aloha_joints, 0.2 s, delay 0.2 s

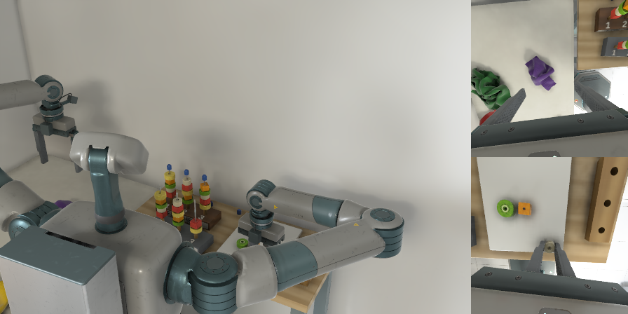R joints 91 46 -95 130 -92 86 -86, 460 -195 27, 0 0 -100, -17 -99 0, 26. L joints -8 116 16 112 117 -86 27, 446 495 229, 0 0 -100, 0 -100 0, 128. Torso joints 610. Base. Camera -693 -616 1090, 80 35 -49, 40 -91 1
[-0.139, 2.033, 0.272, 1.955, 2.038, -1.501, 0.465, 1.00, 1.596, 0.807, -1.660, 2.276, -1.610, 1.505, -1.506, 0.20, 0.610, 0.000, 0.000, 0.000]

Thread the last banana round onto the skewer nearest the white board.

[-0.140, 2.033, 0.272, 1.955, 2.038, -1.500, 0.464, 1.00, 1.715, 0.684, -1.598, 2.215, -1.449, 1.555, -1.446, 0.19, 0.610, 0.000, 0.000, 0.000]
